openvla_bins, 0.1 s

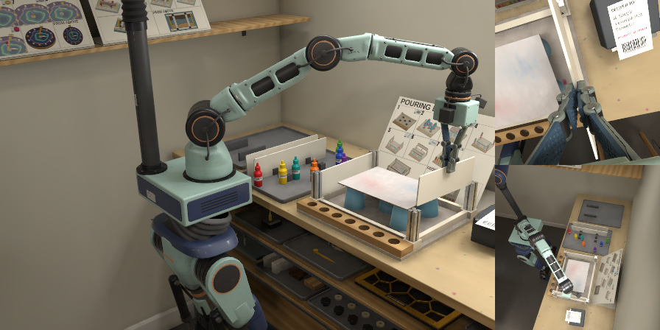R 547 0 1501, 0 94 35, 61 27 -74, 3. Base. Camera 1647, -4 -93 -37

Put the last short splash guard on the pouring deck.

128 130 129 128 128 128 0 128 128 128
